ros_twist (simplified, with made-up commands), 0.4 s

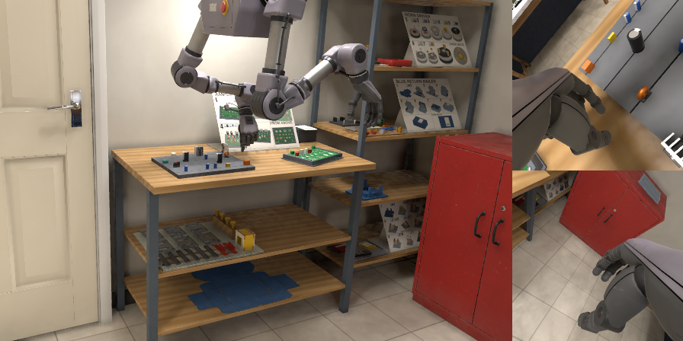R 313 -287 283, -21 -5 -98, 98 0 -21, 60, tips 15 9 125, 24 84 126, 5 84 125, -14 85 122, -36 84 110. L 216 326 59, 7 19 -98, 24 95 20, 14, tips 15 -26 125, 22 -67 126, 5 -44 74, -11 -40 66, -27 -38 59. Base. Camera -836 -1557 564, 49 83 -27, 87 -50 6

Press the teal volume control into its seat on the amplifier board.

right_twist: {linear: {x: 0.000, y: 0.000, z: 0.000}, angular: {x: 0.00, y: 0.00, z: 0.00}}
right_gripper: {position: 0.060}
right_thumb: {thumb_x: 0.000, thumb_y: 0.000, thumb_z: 0.000}
right_index: {index_x: 0.000, index_y: 0.000, index_z: 0.000}
right_middle: {middle_x: 0.000, middle_y: 0.000, middle_z: 0.000}
right_ring: {ring_x: 0.000, ring_y: 0.000, ring_z: 0.000}
right_little: {little_x: 0.000, little_y: 0.000, little_z: 0.000}
left_twist: {linear: {x: -0.293, y: 0.003, z: 0.075}, angular: {x: -0.15, y: 0.20, z: -1.10}}
left_gripper: {position: 0.014}
left_thumb: {thumb_x: 0.000, thumb_y: 0.000, thumb_z: 0.000}
left_index: {index_x: 0.000, index_y: 0.000, index_z: 0.000}
left_middle: {middle_x: 0.000, middle_y: 0.000, middle_z: 0.000}
left_ring: {ring_x: 0.000, ring_y: 0.000, ring_z: 0.000}
left_little: {little_x: 0.000, little_y: 0.000, little_z: 0.000}
cmd_vel: {linear: {x: 0.000, y: 0.000}, angular: {z: 0.000}}
